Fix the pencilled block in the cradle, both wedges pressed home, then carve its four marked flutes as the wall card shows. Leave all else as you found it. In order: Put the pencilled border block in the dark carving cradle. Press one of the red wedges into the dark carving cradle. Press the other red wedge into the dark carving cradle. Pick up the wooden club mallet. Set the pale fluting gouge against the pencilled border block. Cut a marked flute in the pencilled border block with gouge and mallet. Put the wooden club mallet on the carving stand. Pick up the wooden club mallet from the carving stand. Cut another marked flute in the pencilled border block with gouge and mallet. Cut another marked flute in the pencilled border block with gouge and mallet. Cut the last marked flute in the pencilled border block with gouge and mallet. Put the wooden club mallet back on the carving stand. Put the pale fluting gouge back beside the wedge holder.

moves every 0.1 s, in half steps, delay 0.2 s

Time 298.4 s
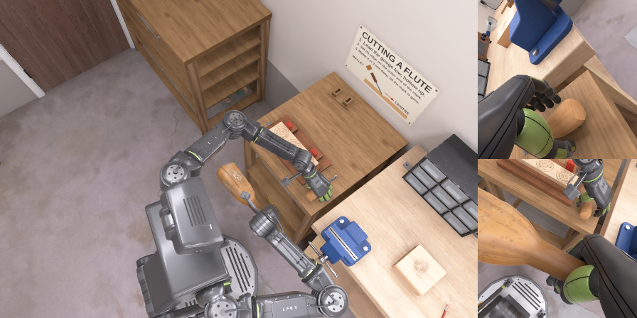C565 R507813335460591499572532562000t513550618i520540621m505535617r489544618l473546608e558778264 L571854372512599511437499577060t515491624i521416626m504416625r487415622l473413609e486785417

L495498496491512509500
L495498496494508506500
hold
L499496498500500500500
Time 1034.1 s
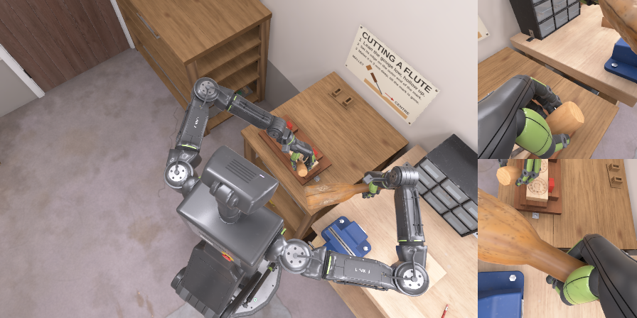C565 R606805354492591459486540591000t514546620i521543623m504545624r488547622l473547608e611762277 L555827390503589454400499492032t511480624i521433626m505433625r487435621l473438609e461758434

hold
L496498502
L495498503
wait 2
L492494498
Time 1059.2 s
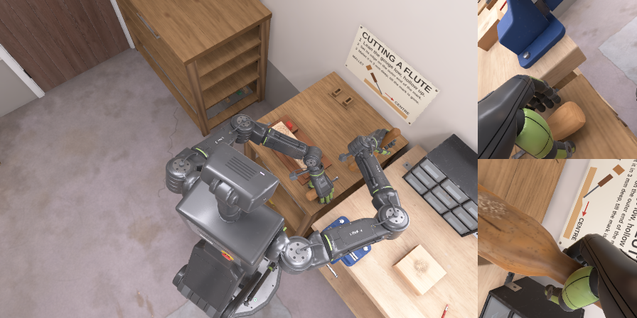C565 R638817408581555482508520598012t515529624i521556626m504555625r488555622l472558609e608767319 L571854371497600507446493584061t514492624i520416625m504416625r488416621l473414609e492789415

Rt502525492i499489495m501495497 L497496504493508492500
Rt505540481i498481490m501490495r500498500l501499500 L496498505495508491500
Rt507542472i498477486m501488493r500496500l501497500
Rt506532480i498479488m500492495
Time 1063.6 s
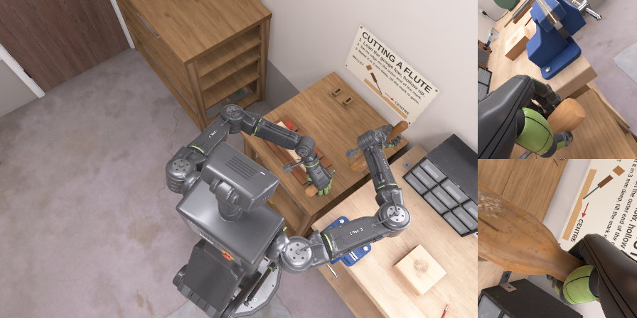C565 R643812411577561482501526597000t515546620i521550625m504543623r488547622l473549609e608764320 L568837372504600498439504579032t516479624i522431626m504432625r487437621l473437609e484784422

R506474499484486529500e490480524 L491468512488466502500
R488470482483484532500e495484512 L491470512488464502500
R472474470484484534500e498488501 L491472509489462501500
R463474461482484535500 L491472509488462502500
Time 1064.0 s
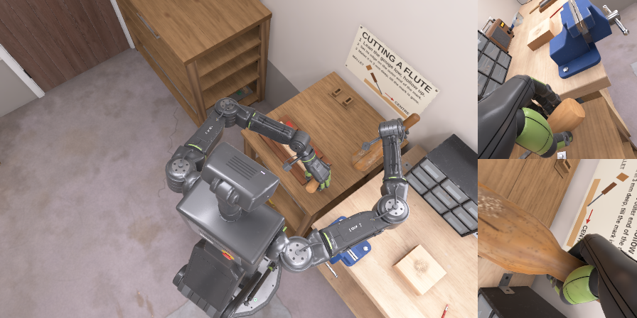C565 R647809412567572481487536592000t515546620i521550625m504543623r488547622l473549609e606760325 L566829374503600491422508562032t516479624i522431626m504432625r487437621l473437609e479779426

R461476457481484535500 L492472511488464502500
R459474458482484535500 L494472514488464502500t501463486
R458478459480486534500 L493478517488462502500
R459480461480486534500 L495482521489464501500
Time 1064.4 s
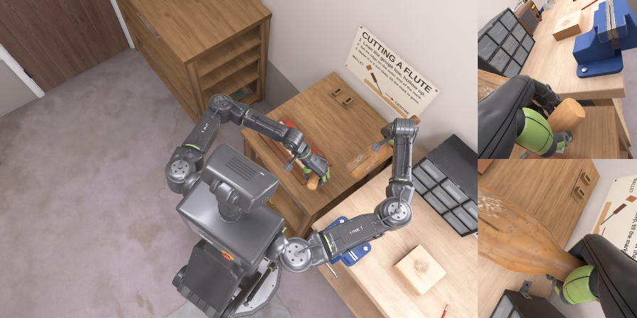C565 R640805405551583479467541585000t515546620i521550625m504543623r488547622l473549609e607758322 L565824376505599484408511538032t516479624i522431625m504432625r487437621l473437609e474777429

R461480462481486533500 L498486522489466501500e486496503
R464480463482486530500 L503492526488466502500
R469482467483488527500 L504494529488464502500
R475488475485492522500 L504496532488464502500
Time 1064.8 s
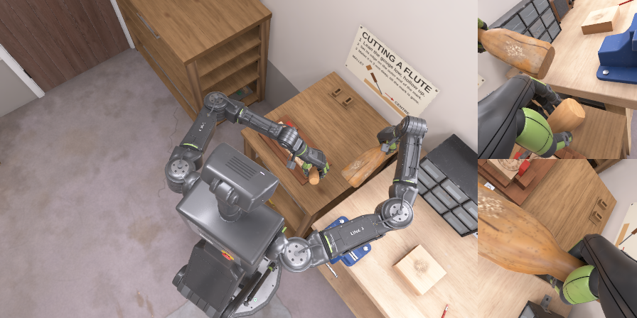C565 R632801396536590473449543575000t515546620i521550625m504543623r488547622l473549609e607756322 L565820381509597477401512511032t515479624i522431625m504432625r487437621l473437609e470776431

R480490484490496515500 L504496532489464501500
R486492491493498508500 L504496532489464501500
L504494532488464502500
R494494497496500505500i495466479 L503496530488464504500
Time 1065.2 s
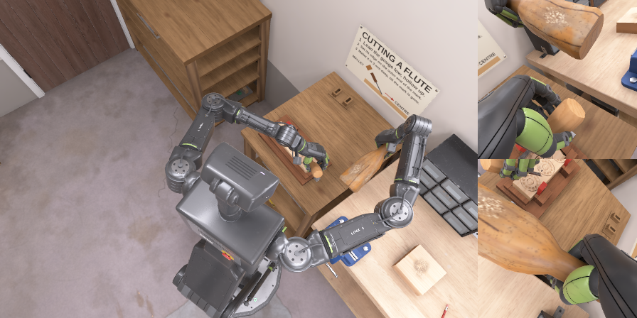C565 R628800392527591469440541568000t515546620i521550625m504543623r488547622l473549609e607756323 L567820388515595472402510483032t515479624i522431625m504432625r487437621l473437609e467778431

L504500529490466503500
R495494498 L504506525491470500500
L505512522493476499500e504510495
R495494498497500504500 L504516516496482500500
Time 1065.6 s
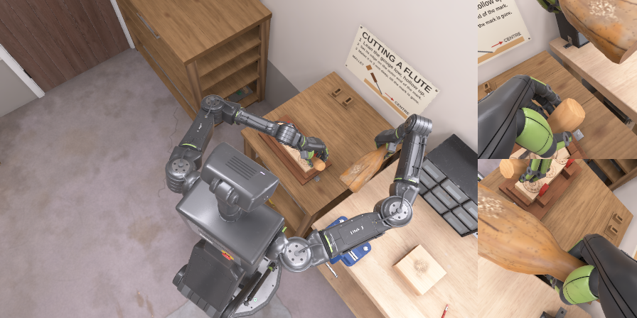C565 R628800392526591468439542568000t515546620i522550626m504543623r488547622l473549609e607756323 L569820394520593468409505458032t515479624i522431625m504432625r487437621l473437609e467781431

L504518512496488502500
L502516508498492501500
L500508504498496501500
L498502501500498500500
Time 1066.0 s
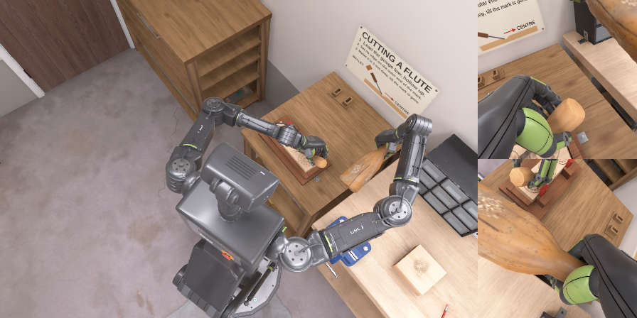C565 R628800392526591467439542568000t515546620i522550625m504543623r488547622l473549609e606756323 L571824398524592467415503447032t515479624i522431625m504432625r487437621l473437609e467783430

hold
hold
hold
hold
Lt500463486i498524492
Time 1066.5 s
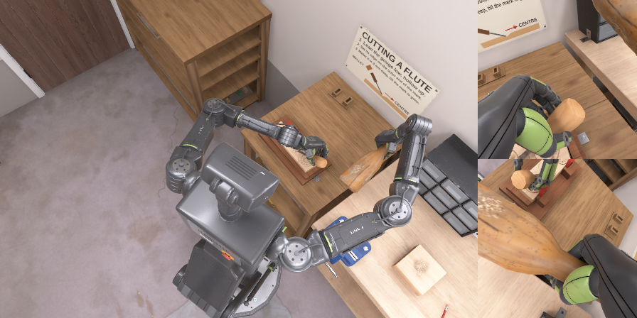C565 R628800392526591467439542568000t515546620i522550625m504543623r488547622l473549609e606756323 L572825398524592468416503446032t515479624i522431625m504432625r487437621l473437609e467784430

R493494495
Rt508535477i495466478
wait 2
L497496499501498502500
L499494498504498503500
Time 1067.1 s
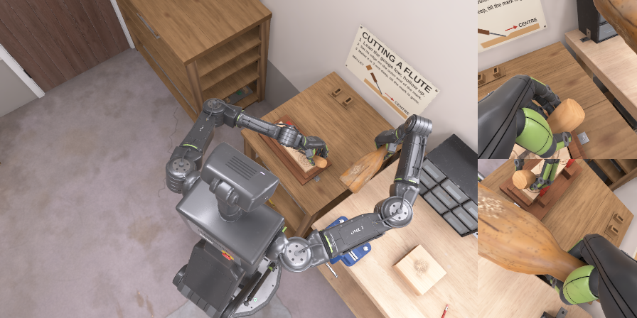C565 R628800391526591467439542568000t515546620i522549625m504543623r488547622l473549609e607756323 L572825398524592468416503446032t514479624i521431625m504432625r487437622l473437609e467784430

L500496496504498503500
L500502496504498503500
L498506496
L497506499501500502500
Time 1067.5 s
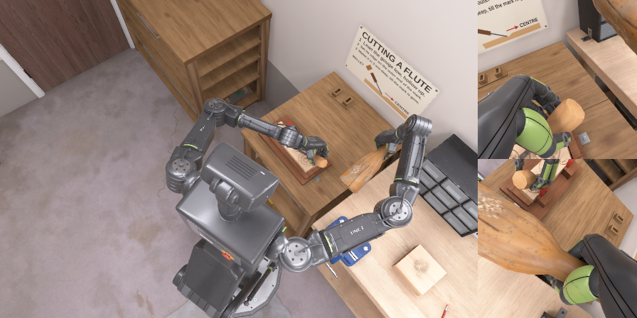C565 R628800391526591467439542568000t515546620i522549625m504543623r488547622l473549609e607756323 L572825398523592470417502445032t514479624i521431625m504432625r487437622l473437609e469784429

L496504500
hold
hold
hold
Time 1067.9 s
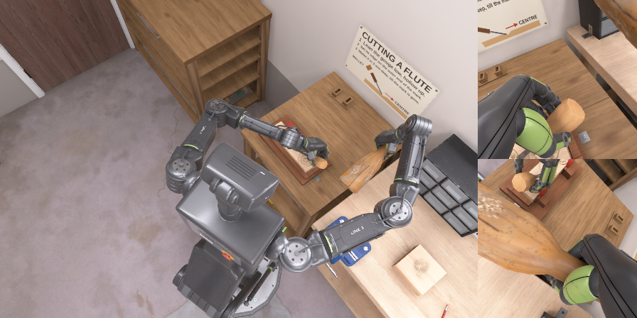C565 R628800391526591467439542568000t515546620i522549625m504543623r488547622l473549609e607756323 L572827398522593471417502444032t514479624i521431626m504432625r487437622l473437609e470784429

L495496498
hold
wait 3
L495498498t503463486m501511496
hold
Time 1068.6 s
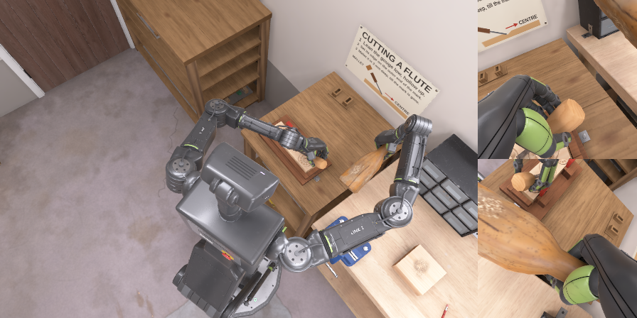C565 R628800391526591467439542568000t515546620i522549625m504543623r488547622l473549609e607756323 L572827398522593471417502444032t514479624i521431625m504432625r487437622l473437609e470784429

hold
L496496497
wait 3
R467530536506520506500 L497498499
R437566577515540508500
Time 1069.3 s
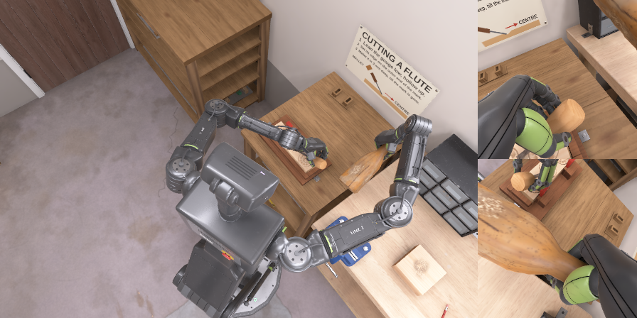C565 R628800391526591467439542568000t514546620i522549625m504543623r488547622l473549609e607756323 L572827398522593471417502444032t514479624i521431626m504432626r487437622l473437609e469784429

R420580604520544503500i495467478e488544532 L497500499
R434560588518534499500e484530529
R507478476494492506500e503490494
R582398370473460510500t510538476i496470480l501497499e515454465 Lt509461487i500520493m500510497
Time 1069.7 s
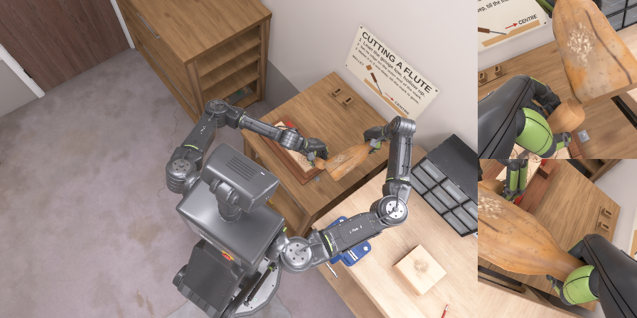C565 R618812405518594472455534583000t514546620i522548625m504543623r488547622l472549609e606762326 L572827398521593471417502444032t513479624i521432625m504432625r487436622l473437609e469784429

R582400374480466509500i495468479e513454466 Lt510460486r501507498
R530456438490484507500t508536477i495466478
R501486488
R493492504495500503500 Li499522492m500509497
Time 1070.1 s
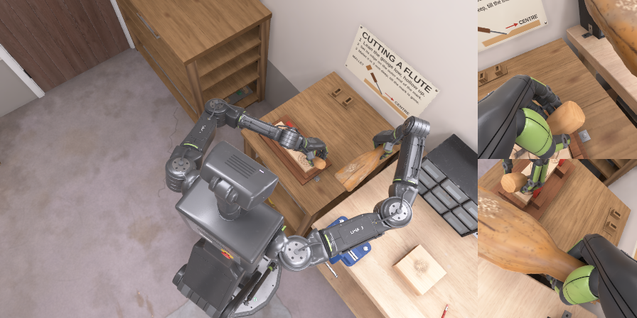C565 R627802390521592467442539571000t514546620i522548625m504542623r488547622l473548609e607757321 L572827397522593471417502444032t512480624i521433625m504433625r488436622l473437609e470784429

hold
hold
hold
hold
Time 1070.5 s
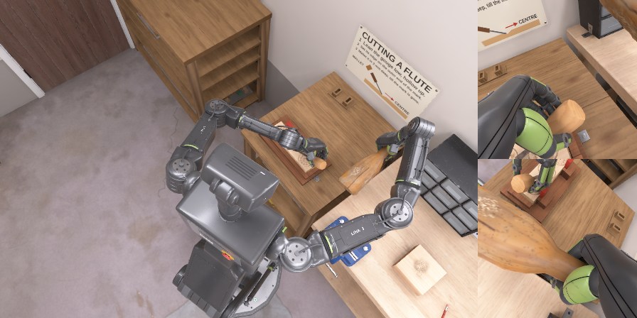C565 R628801390521591465440540569000t515546620i522549625m504542623r488547622l473547609e607756322 L572827398522593470417502444032t514480624i521433625m504433625r488437622l473437609e469785429

R497492495 L497496495
R497492495 L497496495
hold
hold
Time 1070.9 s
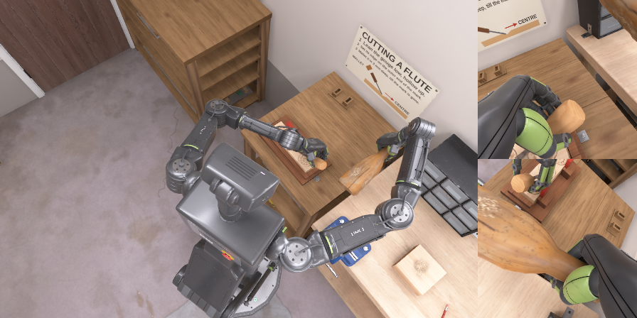C565 R628801389521591466440540570000t515546620i522549625m504542623r488547622l473547609e607756322 L572827397522593471417502444032t514480624i521433625m504433625r488437622l473437609e470785429

hold
L498492501
L501488502
L501494502
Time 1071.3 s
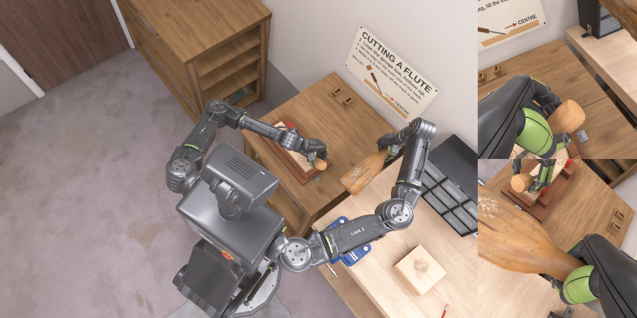C565 R628801389521591465440540570000t515546620i522549625m504542623r488547622l473547609e607756321 L572827397522593471417502444032t514480624i521433625m504433625r488437622l473437609e470785429

Rt509535478i495465477 L498502501t506461486
L496504500
hold
hold
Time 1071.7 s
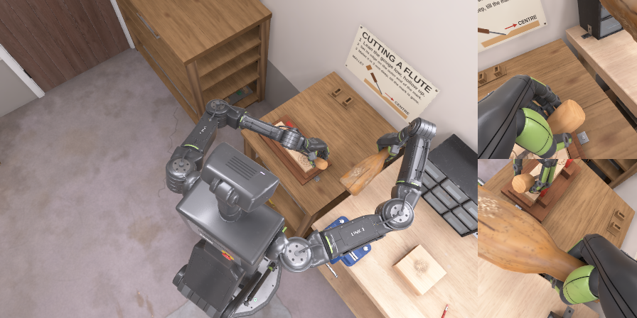C565 R628801389521591465440540570000t515546620i522549625m504542623r488547622l473547609e607756321 L573827397522593470417502444032t514480624i521433625m504433625r488437622l473437609e470784429

hold
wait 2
L495498503
L496498505
hold
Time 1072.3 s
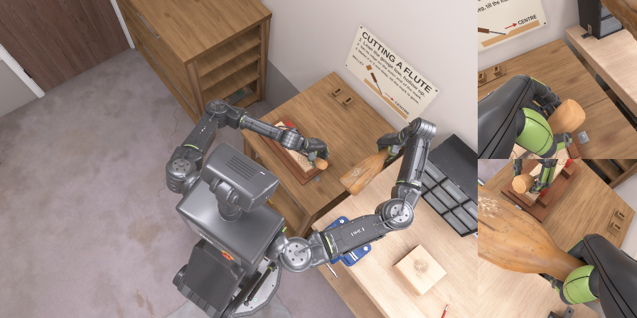C565 R628801389521591465440540570000t515546621i522549625m504542623r488547622l473547609e607756321 L573827397522593471417502444032t515480624i521432625m504434625r488438622l473437609e470785429

hold
L497492499
L500488500
L500494500
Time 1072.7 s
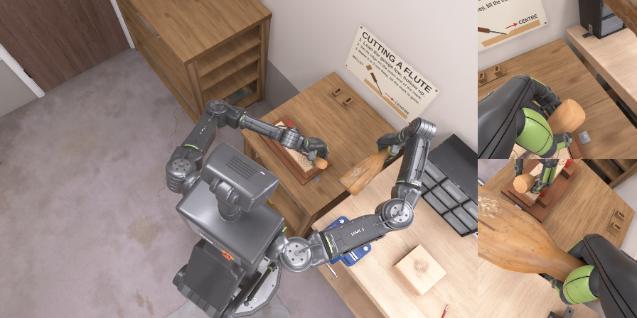C565 R628801389521591465440540570000t515546621i522549625m504542623r488547622l473547609e607756321 L572827398522593471417502444032t515480624i521432625m504434625r488438622l473437609e470785429

L497502499
hold
L496500500
hold
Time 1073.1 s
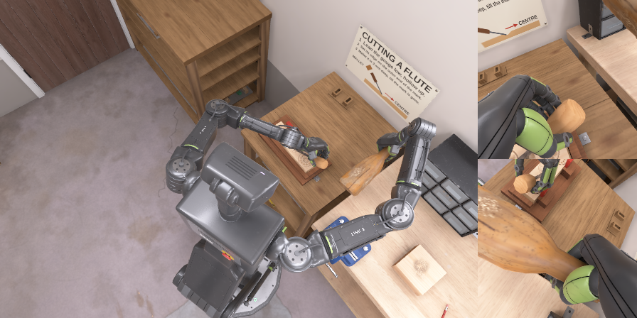C565 R628801389521591465440540570000t515546621i522549625m504542623r488547622l473547609e607756321 L573827398522593471417502444032t515480624i521432625m504434625r488438622l473437609e470784429

hold
L497492499t503461486i499523491m501508497r500503499
L497488499
L497494499
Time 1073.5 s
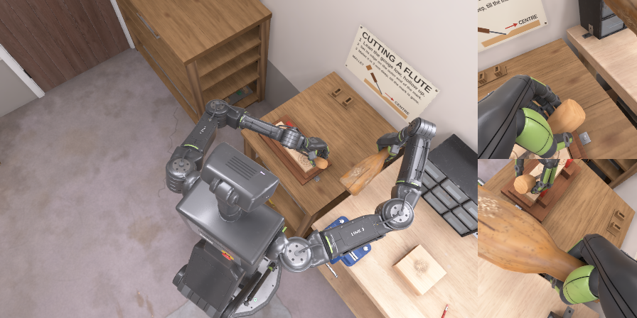C565 R628801389521591465440540570000t515546621i522549625m504542623r488547622l473547609e607756321 L573827398522593471417502444032t515480624i521432625m504434625r488438621l473437609e470785429

L496502500
L496504500
hold
hold
